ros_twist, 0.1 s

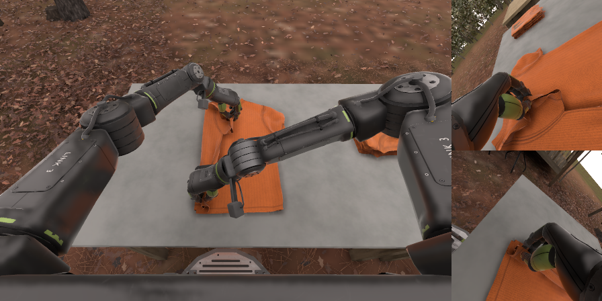R 304 59 34, -2 0 -100, 7 100 -1, 0, tips 17 44 122, 21 59 126, 3 56 125, -13 53 121, -28 55 110. L 623 -18 36, 2 -9 -100, -20 97 -10, 0, tips 16 -49 120, 23 -59 126, 4 -57 124, -12 -56 122, -27 -58 109. Base. Head 0 55. Camera 96 -1 572, 57 0 -82, 0 -100 0

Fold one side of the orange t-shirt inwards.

right_twist: {linear: {x: 0.000, y: -0.016, z: 0.003}, angular: {x: -0.09, y: 0.00, z: 0.00}}
right_gripper: {position: 0.013}
right_thumb: {thumb_x: -0.005, thumb_y: -0.035, thumb_z: 0.002}
right_index: {index_x: 0.001, index_y: 0.015, index_z: 0.000}
right_middle: {middle_x: 0.003, middle_y: 0.023, middle_z: -0.001}
right_ring: {ring_x: 0.000, ring_y: 0.010, ring_z: -0.001}
right_little: {little_x: -0.001, little_y: 0.020, little_z: 0.000}
left_twist: {linear: {x: 0.000, y: -0.022, z: 0.009}, angular: {x: -0.20, y: -0.03, z: 0.04}}
left_gripper: {position: 0.017}
left_thumb: {thumb_x: -0.002, thumb_y: 0.049, thumb_z: 0.004}
left_index: {index_x: 0.000, index_y: -0.024, index_z: 0.002}
left_middle: {middle_x: -0.002, middle_y: -0.021, middle_z: 0.001}
left_ring: {ring_x: 0.000, ring_y: -0.016, ring_z: 0.000}
left_little: {little_x: 0.000, little_y: -0.016, little_z: 0.000}
cmd_vel: {linear: {x: 0.000, y: 0.000}, angular: {z: 0.00}}
head: {pan: 0.00, tilt: 0.00}
